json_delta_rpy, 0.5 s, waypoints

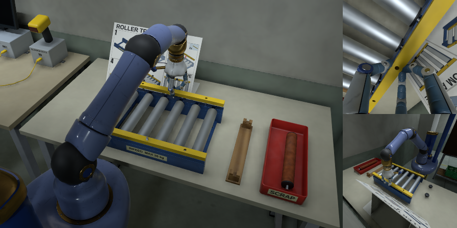R 635 -77 105, -1 1 -100, 100 1 -1, 16, tips 0 -24 146, 6 10 142, -6 10 141. Base. Camera -332 -387 841, 72 24 -65, 33 -94 2

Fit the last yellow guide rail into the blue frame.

{"arm": {"position": {"x": -0.2, "y": -0.6, "z": -21.8}, "grip": 0.01, "thumb": {"thumb_x": 0.0, "thumb_y": 23.0, "thumb_z": -10.9}, "index": {"index_x": -10.0, "index_y": -14.9, "index_z": -10.0}, "middle": {"middle_x": 10.3, "middle_y": -13.5, "middle_z": -9.4}}, "base": {"forward": 0.0, "left": -0.1, "turn_left": 0.0}}
